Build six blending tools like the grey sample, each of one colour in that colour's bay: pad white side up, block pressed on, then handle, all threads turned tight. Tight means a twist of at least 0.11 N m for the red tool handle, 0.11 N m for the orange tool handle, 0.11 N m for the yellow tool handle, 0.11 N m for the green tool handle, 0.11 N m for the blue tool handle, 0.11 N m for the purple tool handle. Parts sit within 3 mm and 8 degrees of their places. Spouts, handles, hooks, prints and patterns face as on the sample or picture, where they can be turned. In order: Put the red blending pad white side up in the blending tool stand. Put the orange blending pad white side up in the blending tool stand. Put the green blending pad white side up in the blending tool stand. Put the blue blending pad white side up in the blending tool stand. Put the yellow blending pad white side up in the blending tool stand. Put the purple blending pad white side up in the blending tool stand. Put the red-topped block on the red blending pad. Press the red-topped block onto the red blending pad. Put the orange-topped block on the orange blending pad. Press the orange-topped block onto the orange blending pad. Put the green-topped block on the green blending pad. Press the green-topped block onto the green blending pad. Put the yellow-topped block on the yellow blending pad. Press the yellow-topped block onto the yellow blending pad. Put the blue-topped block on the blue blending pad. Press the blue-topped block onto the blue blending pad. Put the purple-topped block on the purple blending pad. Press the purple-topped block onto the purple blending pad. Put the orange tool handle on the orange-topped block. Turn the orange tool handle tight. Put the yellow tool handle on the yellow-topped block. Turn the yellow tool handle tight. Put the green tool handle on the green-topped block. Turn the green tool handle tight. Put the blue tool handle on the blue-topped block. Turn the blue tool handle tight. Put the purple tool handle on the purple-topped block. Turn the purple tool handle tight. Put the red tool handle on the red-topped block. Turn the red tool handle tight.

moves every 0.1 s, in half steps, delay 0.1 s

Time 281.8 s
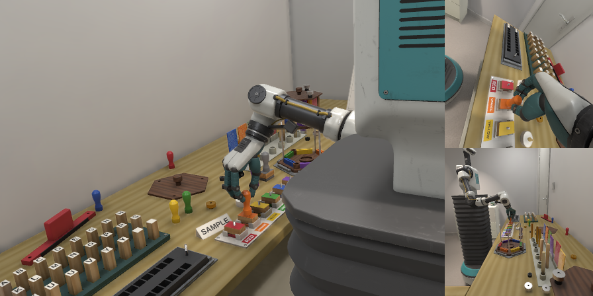C518 R502612505500600500405501468014t515530624i523561625m505559625r490543556l478542551e580569460

R499500497500608500500
R499500497500608500500
R501500498502608501500
R501498498502608501500
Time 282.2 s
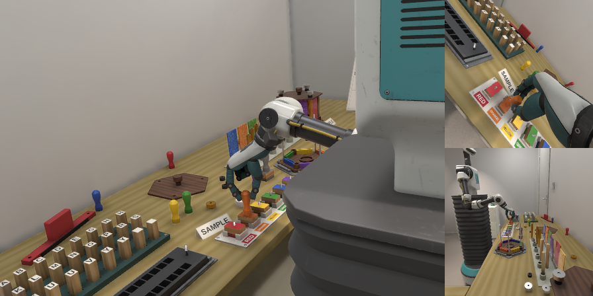C518 R502612505500600500409500542014t515530624i523561625m505559625r490543556l478542551e582576443

R501500498501610498500
R498500499501610498500
R498500499501610498500
R501500498501608498500
